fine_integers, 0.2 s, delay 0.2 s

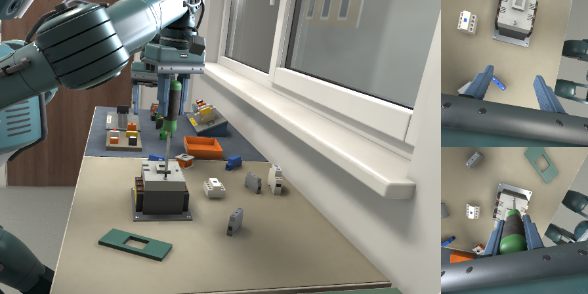R 420 -91 235, 0 1 -100, -83 -56 0, 29. L 385 144 175, 3 -46 -89, -100 -8 1, 68. Base. Camera 377 -850 402, 19 94 -29, 98 -16 12
42042,-9125,23536,-27674,14732,80,2871,38492,14402,17455,20378,-18745,4950,6818,0,0,0

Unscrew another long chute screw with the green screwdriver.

42027,-9118,23239,-31365,652,57,0,38527,14370,17482,20376,-18744,4951,6818,-3,-2,0
